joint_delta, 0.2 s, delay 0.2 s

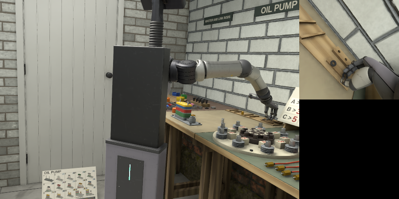R joints 110 59 32 55 -87 -35 51, 550 -561 886, 0 0 -100, 68 -73 0, 13, tips 12 26 104, 20 51 105, 5 51 105, -8 34 52. Torso joints 776. Base. Camera -1117 -467 1203, 91 38 -16, 39 -92 6

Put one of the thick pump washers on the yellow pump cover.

R734599426847229366724487t501510497i499493498m500495498r500500497 B500500500
